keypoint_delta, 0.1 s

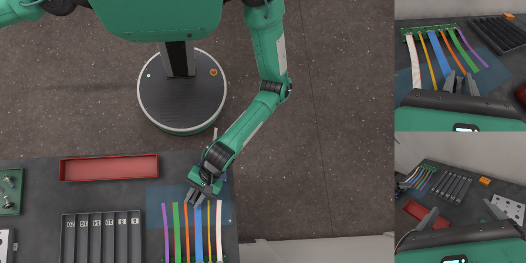R -544 613 -73, 44 67 -59, -79 -2 -61, 110. L -22 859 -89, -42 58 -70, -86 -1 51, 26. Camera 1729, 0 98 18, 100 0 0

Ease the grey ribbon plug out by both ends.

R500500500500500500500500500 L500500500523500487478499514
